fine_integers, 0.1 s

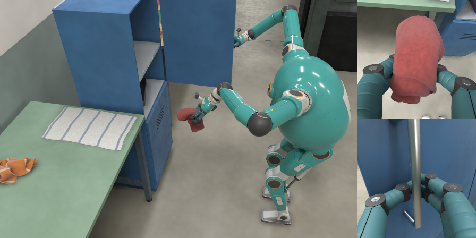R 471 -432 1012, 65 76 1, 76 -65 1, 0, tips 0 -5 142, 12 2 145, -12 2 146. L 536 266 1000, 64 1 -77, 1 -100 0, 20, tips 0 21 146, 12 -13 148, -12 -20 147. Base. Camera 248 1539 2128, 21 -72 -66, -97 -23 -5
47149,-43171,101170,-16999,-7920,-17251,0,0,-492,14240,1152,248,14540,-1151,231,14573,53565,26630,100028,-29473,-91,-10704,2003,0,2076,14582,1151,-1281,14752,-1151,-1994,14674,0,0,0

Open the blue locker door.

47193,-44388,101178,-16796,-8137,-17044,0,0,-419,14233,1151,212,14545,-1152,44,14574,53568,26631,100032,-29472,-92,-10701,1727,0,1930,14543,1151,-1063,14685,-1151,-1944,14582,15,14,0
